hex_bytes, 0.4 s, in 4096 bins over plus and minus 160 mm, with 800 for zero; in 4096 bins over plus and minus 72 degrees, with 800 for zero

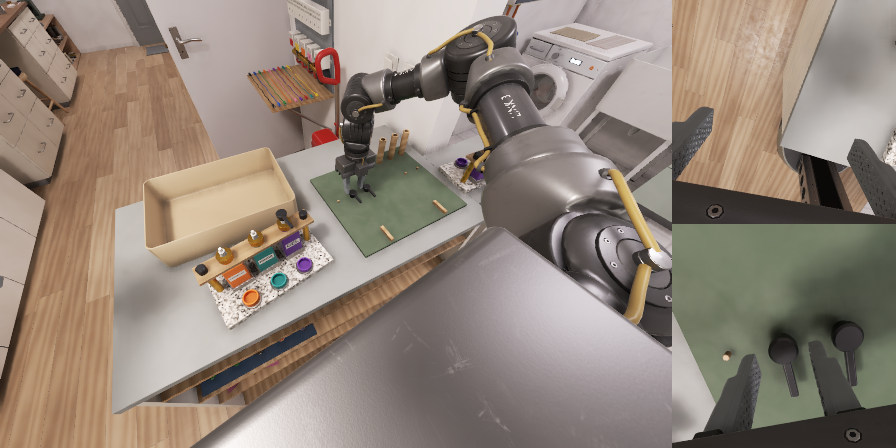R 56 552 569, 0 100 0, 87 0 49, 40. L -560 338 117, 0 100 0, 83 0 56, 110. Base. Head -34 53. Camera 606, 0 80 60, 100 0 0

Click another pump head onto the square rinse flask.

7FF8028FA800800800A20800800800800800800000800800800800800
